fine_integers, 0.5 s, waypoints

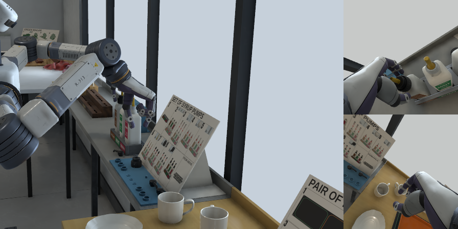R 419 -424 313, 0 1 -100, 100 0 0, 11, tips 15 28 124, 15 65 125, 7 43 74, -10 40 66, -22 39 59. L 600 384 195, 0 -1 -100, -100 -8 0, 52, tips 15 -13 124, 24 -80 125, 6 -80 126, -9 -40 66, -21 -39 59. Base. Camera 37 -1600 659, 36 90 -25, 93 -37 4
41915,-42397,31281,-22221,-22185,-93,1141,1529,2803,12428,1526,6539,12508,659,4348,7436,-1012,4023,6605,-2158,3942,5947,59954,38447,19540,23010,-21313,44,5153,1523,-1344,12411,2369,-7985,12534,602,-8009,12563,-949,-4013,6614,-2093,-3919,5946,0,0,0

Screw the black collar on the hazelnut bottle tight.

41943,-42429,31237,-22220,-22184,-90,1159,1528,2750,12427,1517,6512,12506,651,4363,7417,-1014,4024,6606,-2135,3943,5959,60064,38471,19547,29792,-9882,-8,5173,1544,-1266,12411,2340,-7990,12537,593,-8052,12558,-957,-4019,6547,-2141,-3876,5901,0,-5,-1
